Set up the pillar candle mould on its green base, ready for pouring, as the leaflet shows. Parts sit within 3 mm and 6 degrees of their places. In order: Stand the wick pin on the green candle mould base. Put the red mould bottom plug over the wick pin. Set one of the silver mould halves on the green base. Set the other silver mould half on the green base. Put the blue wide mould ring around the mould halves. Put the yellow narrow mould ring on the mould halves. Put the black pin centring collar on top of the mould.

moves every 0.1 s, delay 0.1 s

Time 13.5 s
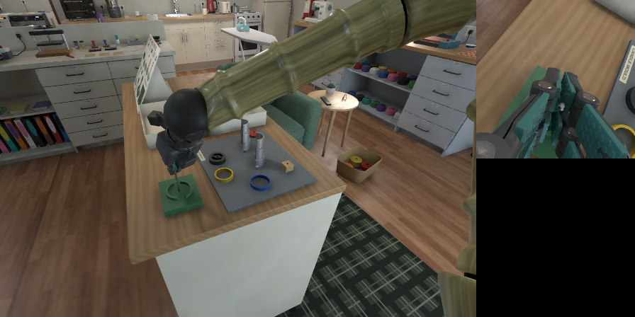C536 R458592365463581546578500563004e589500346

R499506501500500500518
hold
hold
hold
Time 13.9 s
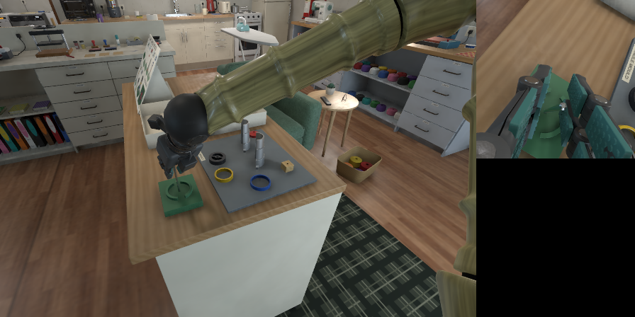C536 R458593365463581546578500563024e589500346

hold
hold
R501493501
R502482499
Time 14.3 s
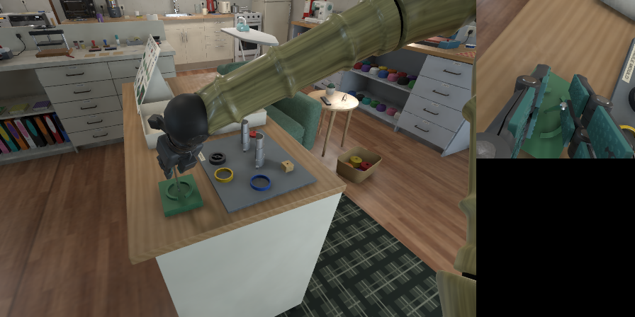C536 R458591365463581546578500563024e589500345

R506469494
R512461492500500500534
R520464503500499500500
R526472518500498500500e542502479
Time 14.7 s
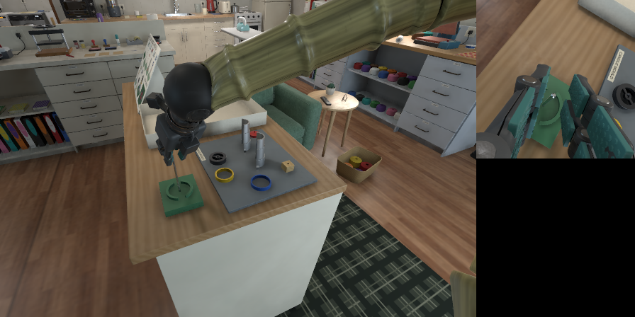C536 R464576363463580546578499563038e600496338

R530484534500498501500
R531494544500498501500
R529500547501498500500
R529503548501498500500
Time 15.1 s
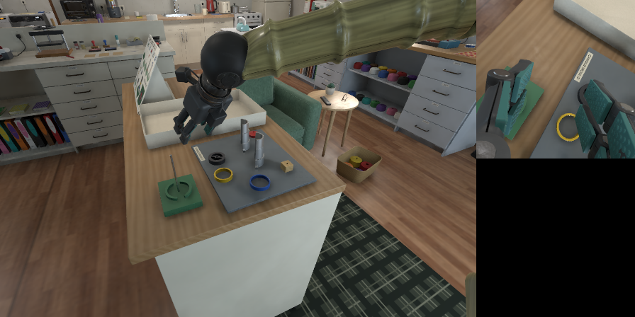C536 R476571380460580545575500566058e614505337

R530504548501498501500
R530504548
R529504547501499501500
R529504547501498500500
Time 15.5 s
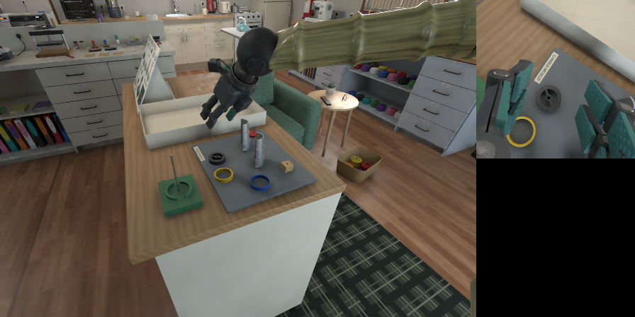C536 R489572400458579545573500568058e624516337

R530505548
R530504548501499501500
R529504547501498501500
R529505547e519517494
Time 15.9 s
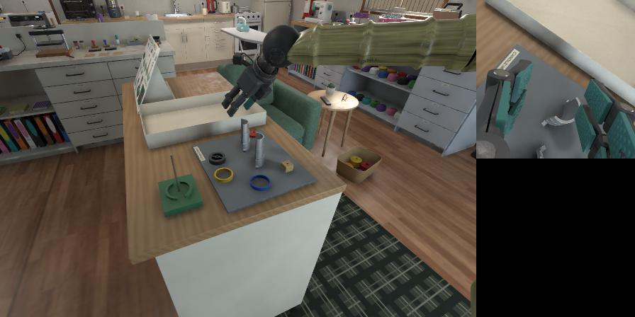C536 R502573421456578544571500570058e630525338

R528511546501499501500
R526519543501498501500
R521532534
R515542524501499500500
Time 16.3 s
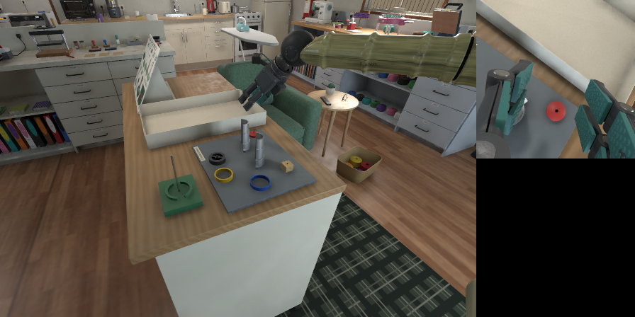C536 R514581439454578543569501572058e632534342

R507542513
R503534505
R501522501
R500512501
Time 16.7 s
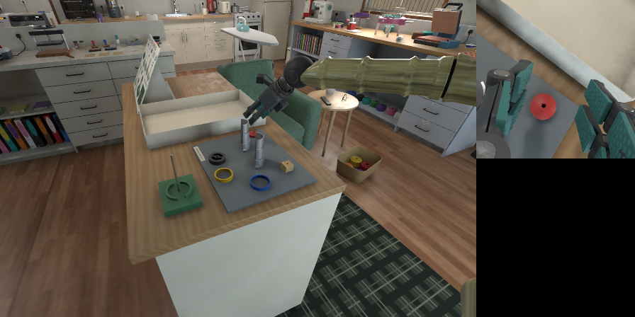C536 R516596442454577544569500573058e633540344

hold
hold
hold
R498506502500497500493
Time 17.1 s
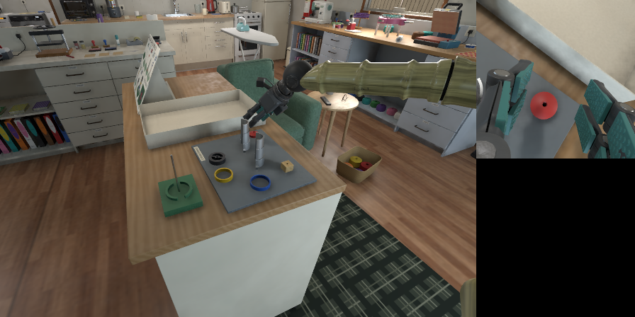C536 R516596442454577544569500573058e633540344

R496511503500493500500
R495517504500488500500
R494520503500485501500
R495522503500488501500
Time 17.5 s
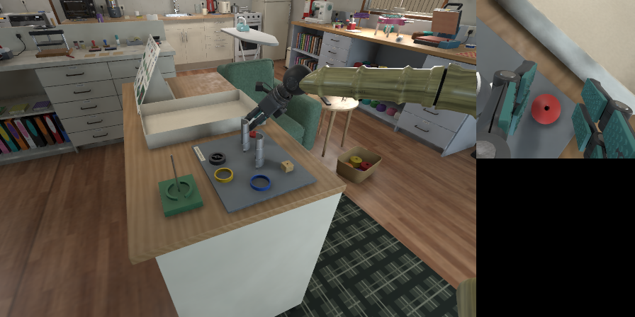C536 R513602442447577536556500583051e632546347

R497520503500494500500
R498514502
R499507501
R500504501
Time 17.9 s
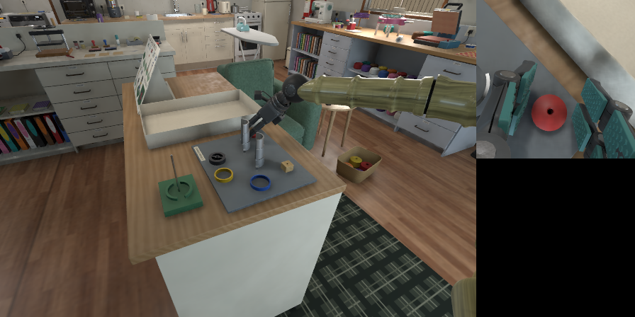C536 R512608442445577533551500586051e632550348

hold
hold
R500502502500500500476
hold
